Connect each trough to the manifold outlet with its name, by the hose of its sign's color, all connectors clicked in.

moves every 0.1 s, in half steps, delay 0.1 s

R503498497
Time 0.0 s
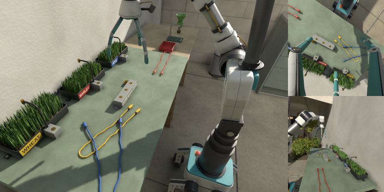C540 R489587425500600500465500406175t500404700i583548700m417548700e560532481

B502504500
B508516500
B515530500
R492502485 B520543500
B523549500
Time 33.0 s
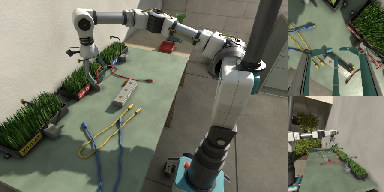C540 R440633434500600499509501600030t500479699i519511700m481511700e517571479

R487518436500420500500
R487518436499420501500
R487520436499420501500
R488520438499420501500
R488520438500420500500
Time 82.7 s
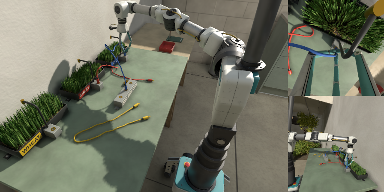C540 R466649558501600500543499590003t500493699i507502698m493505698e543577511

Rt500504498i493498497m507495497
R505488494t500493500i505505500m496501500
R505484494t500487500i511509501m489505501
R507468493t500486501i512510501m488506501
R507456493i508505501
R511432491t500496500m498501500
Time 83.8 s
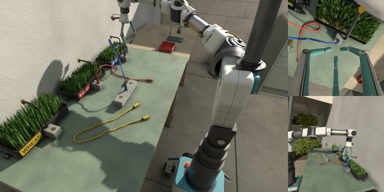C540 R474631555501600501543499590032t500477699i519511699m481511699e551567514

R589490402497488500500
R583504381497484500500
R578514369497480500500
R574524362499478499500
R571532362499478499500
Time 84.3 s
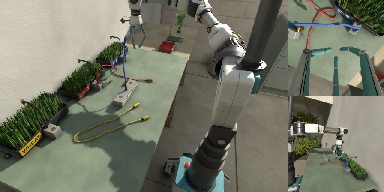C540 R491630534500600501534499594031t500478699i519511699m481511699e578563524

R571540365499478499500e561520516
R568548368497478500500e555520514
R567552375497478500500
R562558384497480500500
R552562402499482499500
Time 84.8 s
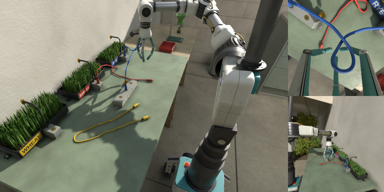C540 R505640507500600501519499598031t500478699i519511699m481511699e591566527

R543566418499484499500
R533566438499488499500i499500500
R524562455
R516552469i499499500
R511538478e503508503
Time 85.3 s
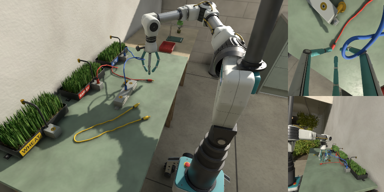C540 R512654493500600500510500599031t500478699i518512699m481511699e593571528

R506522487
R504508493500498500500
hold
hold
Ri500499501
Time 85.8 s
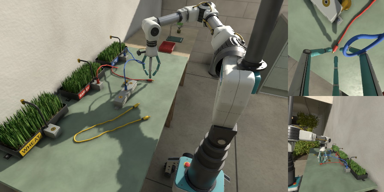C540 R513658491500600500509500600030t500478699i518511699m481511699e592572528

hold
hold
R500498497i500499500
R499500499
R497500500
Ri500499499
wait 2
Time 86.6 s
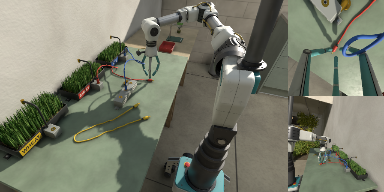C540 R513658491500600500509500600030t500478699i518510699m481511699e592572528

R500500497i501500500
R501518496
R500536494501500501500t500502500i498499500m502499500
R500546494i497499499
R500542494t500507498i490495497m509495497
R500528494t500504500i497498500m503498500
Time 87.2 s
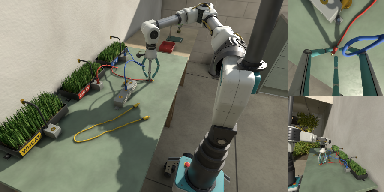C540 R513663491500600500509500600027t500480699i517510699m483510699e591573529

Rt500503501i498499502m503499501
Rt500497501i504502502m501499502
R501500499t500503499i497497499m503497499
Rt500512496i487491495m513491495
Rt500519494i478487491m521487491
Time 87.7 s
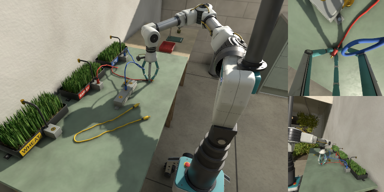C540 R512667491500600500509500600020t500482699i514509699m488508699e590574529

R501500499t500520493i478486490m521487490
Rt500520493
Rm515487492
hold
hold
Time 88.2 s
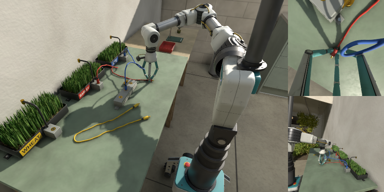C540 R512667491500600500509500600008t500484699i505506696m496506696e590574529

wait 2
R500482497
R498460493501500501500
R496432489503502505500
R496408483508504509500e517470496
R497388479514510518500e524462494
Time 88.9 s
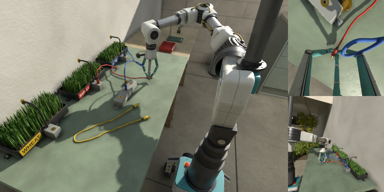C540 R512660490498600501510499600008t500484699i505506696m496506696e591573529

R496372475520514526500e526454491
R490368460525518532500
R482372444526518534500
R465394419526520537500
R453420400525520538500e418410454
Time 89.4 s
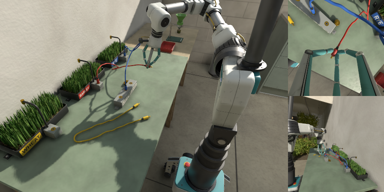C540 R508635484480596517522488597008t500484699i505506696m496506696e593563526

R443452380525520541500e387398435
R438474371524518542500e361400412
R435488365523518544500e344406389
R435494365520518544500e337418364
R435498365518516546500e338432342
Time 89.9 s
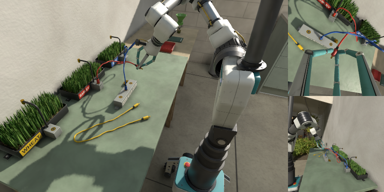C540 R494625461457582538540480589008t500484699i505506696m496506696e568542511

R435504368517514547500e344454323
R432526381519514548500
R430552401517512547500
R439578436516510546500
R451592470512508540500
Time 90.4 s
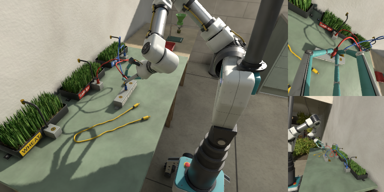C540 R478629438439558554556484581008t500484699i504506696m496506696e533533473

R469588496509506532500
R478576510506504524500
R484558512
R488544511e481530486
R492524506e491516495
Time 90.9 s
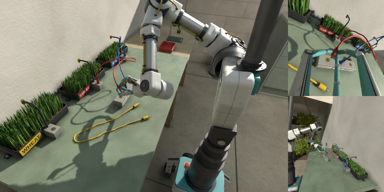C540 R471645438431543559561491578008t500484699i504506696m496506697e517548456

R499512501
hold
hold
hold
hold
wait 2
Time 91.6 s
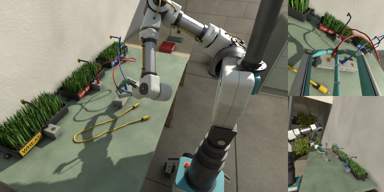C540 R470647438431543559561491578008t500484699i504506696m496506697e515550455

R498512496504498498500t500523492i482485490m518485490
R497526495t500525491i479484489m521484489
R494534498504498498500
R494528500m521484488
R497520503m522483488
R501512499
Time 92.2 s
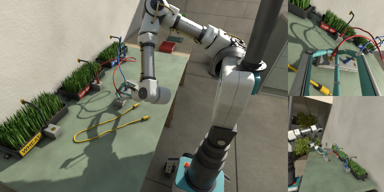C540 R469652438431542559561489579008t500485699i504507696m496507697e513553453

R505506494496502499500
R511502491492504501500
R514500491487506502500
R518500489486506504500
R521502489485506505500m520484489
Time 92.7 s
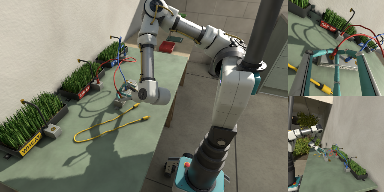C540 R470654438432544559562492578008t500485699i504507697m497507697e513555454

R521504489486506504500
R516508490
R511512494
hold
Rt500523491i480485489m518485489
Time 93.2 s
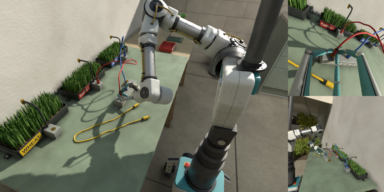C540 R472654437432546558565501576007t500485699i505507697m497506697e513556456

hold
hold
hold
Rt500525491i478484488m520484489
hold
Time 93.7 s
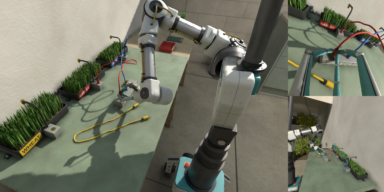C540 R472655437432546558565501576007t500485698i505507697m497506696e513556456

hold
hold
Rt500524491i479485489m519484489
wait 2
R503502497t500520493i482487491m516487491
R503500497t500508498i492494497m507494497
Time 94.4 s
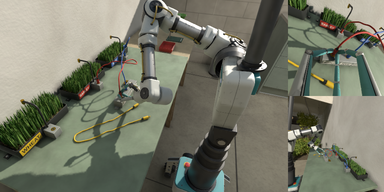C540 R472655437432546558565501576007t500485699i505507697m497506696e513556456

R500496497t500499500i501500500m499500500
R501492499498500496500t500499500i501500500m499500500
R499484501481506488500t500499500i501500500m498501500
R497476503465510480500t500499500i501500500
R493470505449516473500t500498500i502501500m499501500
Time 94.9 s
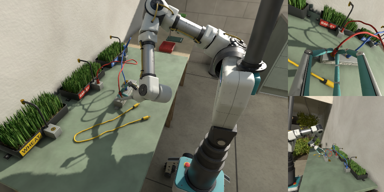C540 R472654437435552556566502575013t500482699i507508697m495508697e514555458

R493470505444518469500
R489470504443520465500t500500499
R489472504444522464500t500502499i503501500m496501500
R486472504447524464500t500501500i505501501m492501501
R486474504448526462500t500500501i506500502m492501502e545534579
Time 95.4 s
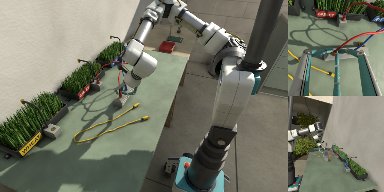C540 R472650437458583537578512561016t500482698i510509697m492509697e527553485

R486476504451526462500t500499501i505500502m494501502
R486478504452528460500m496500501
R488480505454528459500i502500500
R485482505456528459500
R489488504470520471500
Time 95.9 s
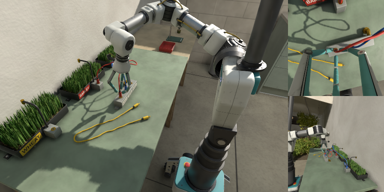C540 R471647437490599509591505540025t500481699i516509699m484509699e534561497

R496492499485510484500
hold
hold
hold
hold
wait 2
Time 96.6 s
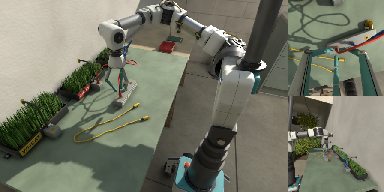C540 R470646437500600499594500534025t500481699i516509699m483509699e533566499

R501500499
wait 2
R503502500t500505500i496498500m504498500
R501504501t500509500i492495500m508495500
R500506503t500506498i492495497m508495497
R500506503t500501500i499500500m501500500
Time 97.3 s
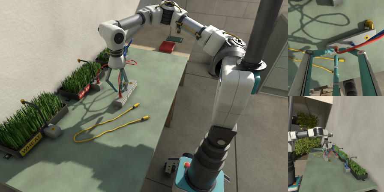C540 R471647437500600500594500534016t500486699i513507699m487507699e534566499

R500506503t500502501i498499501m501499501
R500506500t500508498i490494497m510495497
Rt500501500i500500501m500500501
Rt500501500i499500500m500500501
R501500499t500505499i494497498m506497498
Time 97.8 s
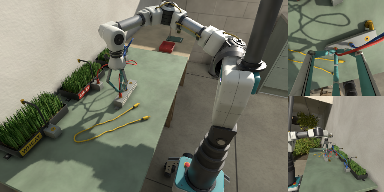C540 R470648438500600500594500534005t500491699i508504699m492504698e534567500

Rt500511496i486492494m514492494
Rt500513495i483490492m517490492
Rt500511496i486491494m514492494
Rt500510497i487492495m513492495
Rt500509497i488493495m512493495
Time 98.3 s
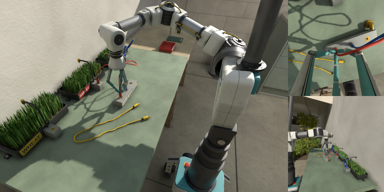C540 R470648438500600500594500534004t500492698i507504698m492504699e534567500

R502498494i489493495m511493495
R504498490t500508498i490494496m510494496
R503498487t500507498
Ri491494496m509495496
R501502493t500506498i492495497m508495497
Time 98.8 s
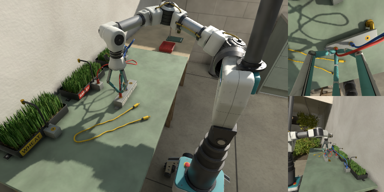C540 R471648437500600500594500534004t500492699i507505699m492505699e533567499

R501506496t500505498i493495497m507496497
R503510497i493495498
R501514499t500504499i494496498m506496498
R501520499t500506498i492495497m508495497
R501524501t500508498i490493496m510494496
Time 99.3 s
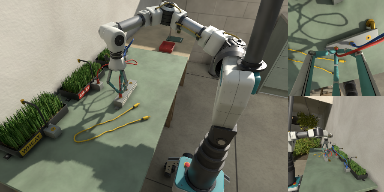C540 R471649437500600500594500534004t500492699i507505699m492505699e533567499

R501528501
R501532501t500509497i488492495m512493495
R501534501t500510497i486492495m513492495
R501530501t500511496i486492495m514492495
R501534501t500514495i482489493m518490493
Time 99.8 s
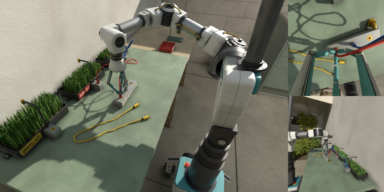C540 R471651437500600499594501534004t500493698i507505698m492505698e533568499

R501536501i481489492m519489492
Rt500516494i479488492m520488492
Ri478487491m521487491
Rt500518493i476486490m523486490
Rm524486489
Rt500519492i475485489
Rm525485489
R503528500t500517494i477486491m522487491
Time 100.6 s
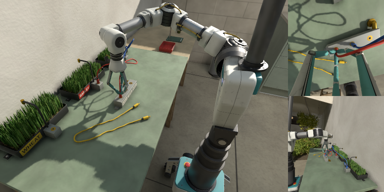C540 R470651437500600499594501534004t500493698i507505697m492505697e533569499

R503518500t500515495i479487492m521488492
R503508500i480488493m519489493
R503500500t500514495i481489493
R503494500t500513495i482489493m518490493
R503488497
R503488497i483490493m517490493
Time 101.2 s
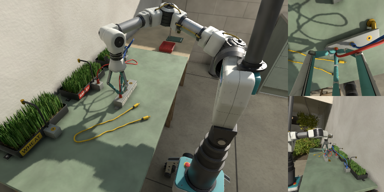C540 R471650437500600500594500534004t500493698i507504698m492504698e533568499

R503488497
Ri484490493
Rt500513496
hold
hold
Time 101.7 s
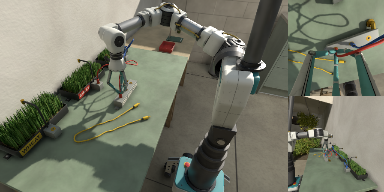C540 R471650437500600500594500534003t500493699i506504699m492504699e533568499

hold
R503490497t500506497i490494495m510494495
R503486497t500495499i503501498m498501498
R501482496t500487500i511506500m490506500
R500470497t500486501i512507501m489507501e504484498
R501464499t500491502
R501444499t500498501i503502501
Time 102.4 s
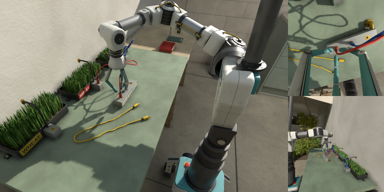C540 R470646437500600499594500534028t500479699i517510699m483510699e533566499

R503428497
R503420497
R500422497
R501430499
R501442499
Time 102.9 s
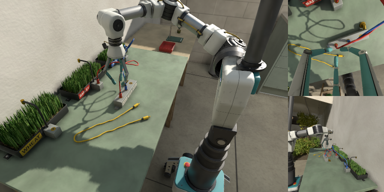C540 R471632437500600499594500534031t500478700i519511700m481511700e535560498

R503462497
hold
hold
R500498497
hold
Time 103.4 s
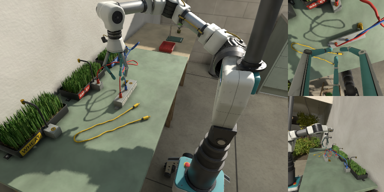C540 R471626437500600500594500534031t500478700i519511700m481511700e536557497

hold
B501503500
B502513500
B504526500
B506540500
B509551500
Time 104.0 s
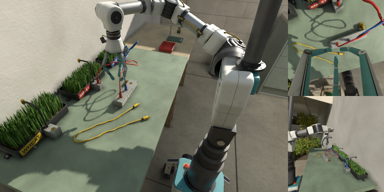C540 R469626434500600499594500534031t500478700i519511700m481511700e533557493

B510559499
B510562499
B510561500
B510557500
B509551500
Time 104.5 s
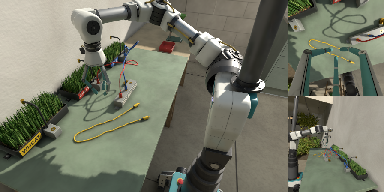C540 R453626405500600500594500534031t500478700i519511700m481511700e517557465

B507542500
B505530500
B503516500
hold
hold
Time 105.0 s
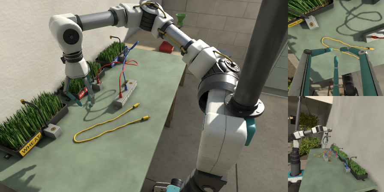C540 R442626387501600500594499534031t500478700i519511700m481511700e509557450

hold
hold
hold
hold
hold
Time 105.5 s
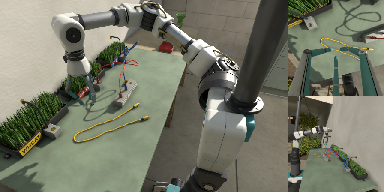C540 R443626390500600499594500534031t500478700i519511700m481511700e509557450

hold
hold
hold
R518500510500484500500
R536504526500466500500
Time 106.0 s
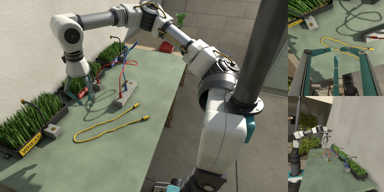C540 R443626389500600500594500534031t500478700i519511700m481511700e508557449

R557506545500444500500
R570508557500430500500
R578508563500422500500
R582510564500418500500
R583510566500416500500e586526565
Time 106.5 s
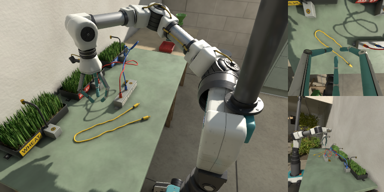C540 R454628398500600500575500567031t500478700i519511700m481511700e518561460

R583512566500416500500
R583512566500416500500
R582514564501416499500
R579518564501416499500
R576526562501416499500
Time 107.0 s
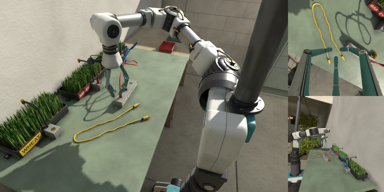C540 R471631412499600499523501597031t500478700i519511700m481511700e536567472

R574540558501418499500
R567556551500418500500m500499500
R555570543500416500500e578544523
R545582534500418500500e569542518
R533586523501428499500
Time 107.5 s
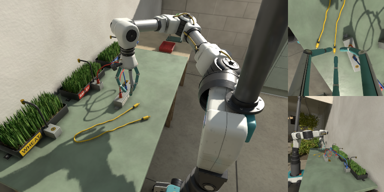C540 R486640425499600499464500593031t500478700i519511700m481511700e555576480

R524582516501444499500
R515570510500464500500
R512554508
R509532502
hold
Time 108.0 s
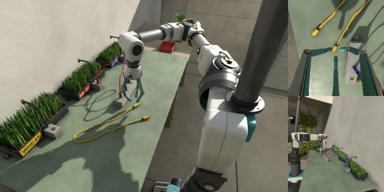C540 R491656429500600499432500573031t500478700i519511700m481510700e562583481

hold
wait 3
R500496497
R498496496
hold
hold
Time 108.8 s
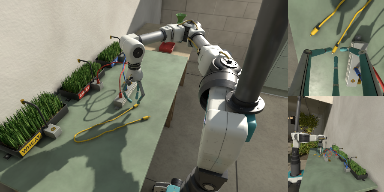C540 R491658429500600499432500573031t500478700i519511700m481510700e563584482

hold
hold
R501518499
R503538497503500500500t500504500i497498500m503499500
R503548497t500504499i495497499m505498499
R501544496t500509497i489493496m511494496
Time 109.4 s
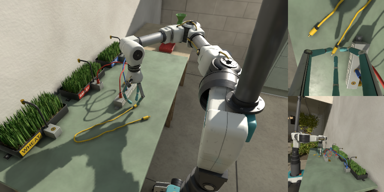C540 R491662429500600500432500573027t500481700i517510700m482510700e562584482

R500528497t500505500i497498500m503498500
Ri498498501m502499501
R501506499t500497501i504501502
Rt500505498i494495498m505496498
Rt500513495i485490493m514491494
